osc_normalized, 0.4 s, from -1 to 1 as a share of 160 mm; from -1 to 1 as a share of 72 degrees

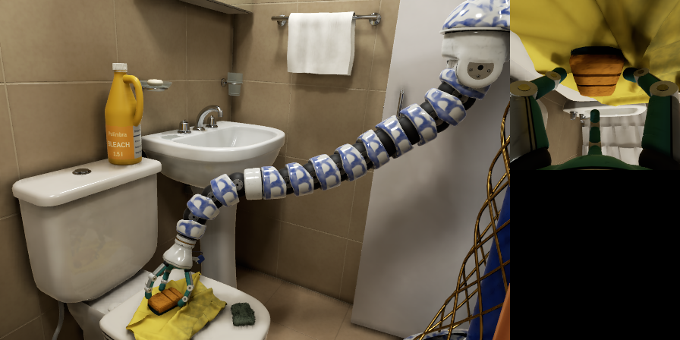R 942 -302 479, 40 25 -88, -8 97 23, 93, tips 0 -55 147, 47 27 147, -47 27 147. Camera 959 594 1130, -28 -92 -29, -96 28 5

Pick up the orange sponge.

[0.000, 0.010, -0.006, 0.000, 0.000, 0.001, -0.20, 0.000, 0.041, 0.001, -0.030, -0.022, 0.000, 0.030, -0.022, 0.000]
